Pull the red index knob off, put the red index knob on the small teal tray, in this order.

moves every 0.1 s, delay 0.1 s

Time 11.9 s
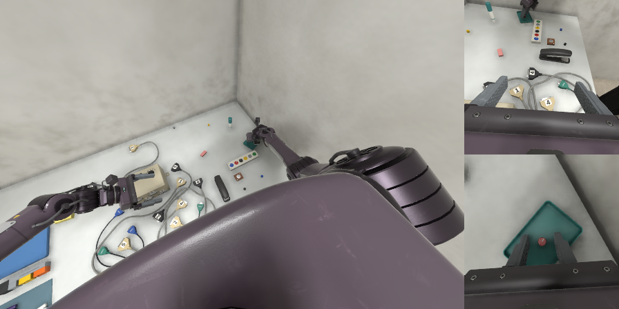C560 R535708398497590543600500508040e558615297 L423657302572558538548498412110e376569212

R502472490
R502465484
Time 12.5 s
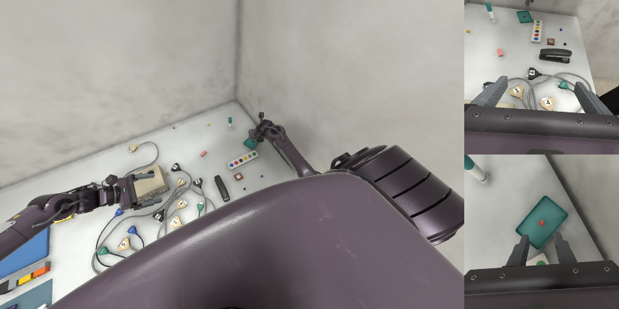C560 R536685385497590543600499508040e570620279 L423657302572558538548498412110e376569212

R501488487
hold
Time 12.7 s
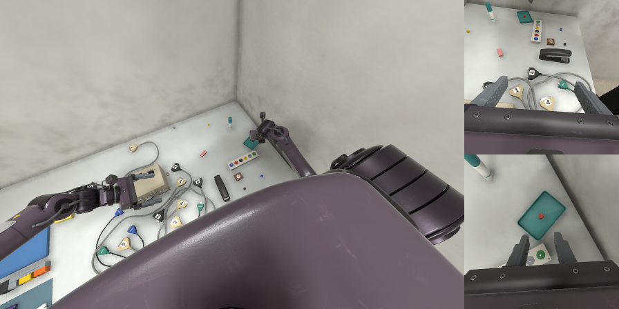C560 R536682382497590543600499508040e571620276 L423657302572558538548498412110e376569212

hold
hold
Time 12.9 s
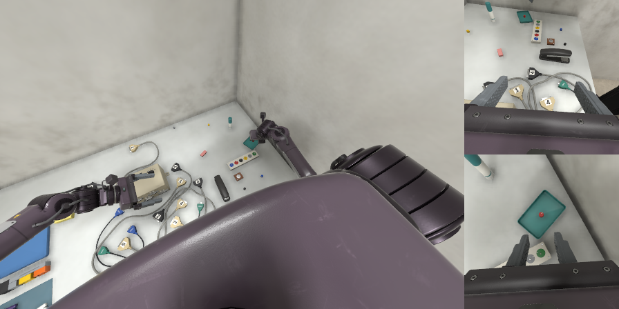C560 R536682382497590543600499508040e571620276 L423657302572558538548498412110e376569212

hold
hold
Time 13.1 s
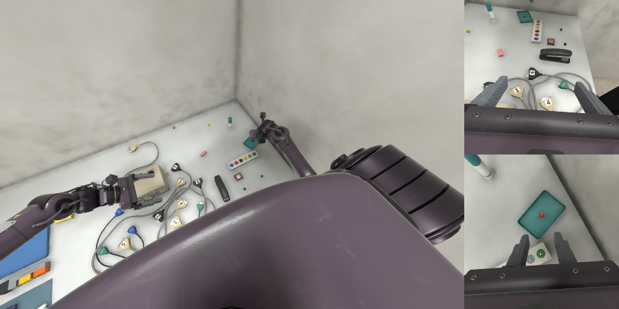C560 R536682382497590543600499508040e571620275 L423657302572558538548498412110e376569212

hold
hold
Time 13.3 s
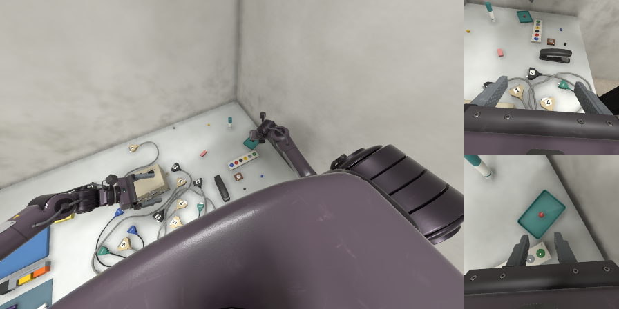C560 R536682382497590543600500508040e571620276 L423657302572558538548498412110e376569212

hold
hold
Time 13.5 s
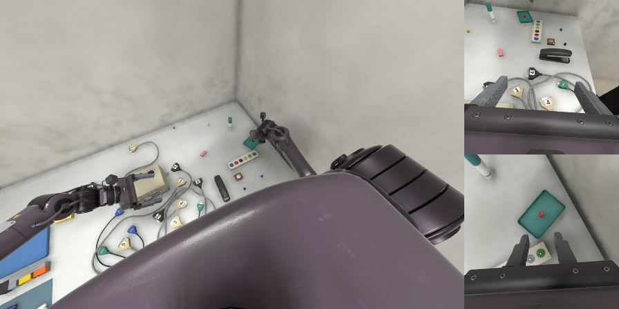C560 R536682382497590543600499508040e571620276 L423657302572558538548498412110e376569212

hold
R501499499
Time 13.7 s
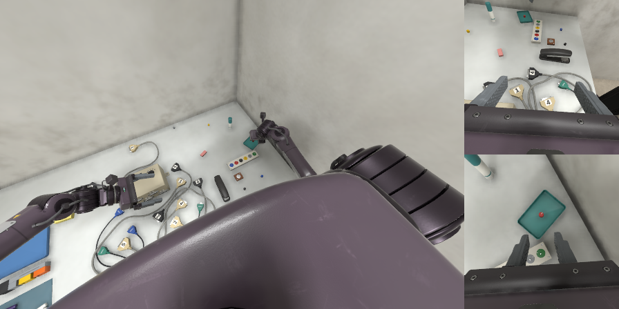C560 R536682382497590543600500508040e571620276 L423657302572558538548498412110e376569212

hold
hold
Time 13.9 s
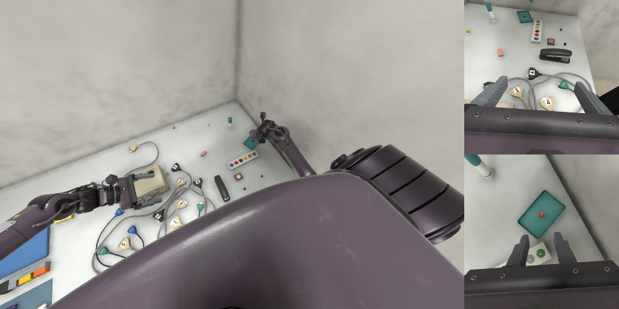C560 R536682382497590543600500508040e571620276 L423657302572558538548498412110e376569212

hold
hold
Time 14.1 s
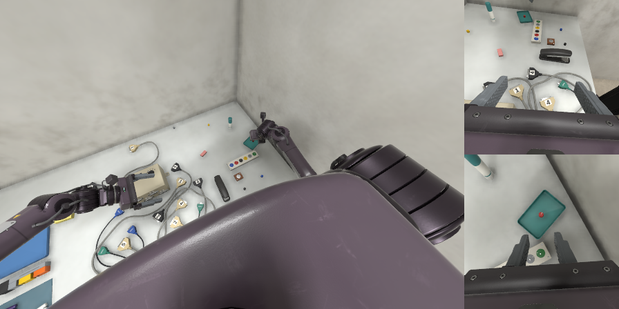C560 R536682382497590543600500508040e571620276 L423657302572558538548498412110e376569212

done
